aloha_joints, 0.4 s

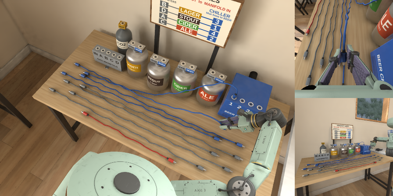R joints 72 103 -94 70 -34 98 -90, 700 -214 902, -10 66 -74, 99 5 -10, 15. Torso joints 575. Base. Camera 89 -82 1950, 47 23 -85, 46 -89 1
[1.260, 1.804, -1.649, 1.216, -0.602, 1.713, -1.575, 0.13, 0.575, 0.000, 0.000, 0.000]

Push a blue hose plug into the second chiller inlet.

[1.466, 1.734, -1.568, 1.344, -0.331, 1.458, -1.307, 0.00, 0.573, 0.000, 0.000, 0.000]
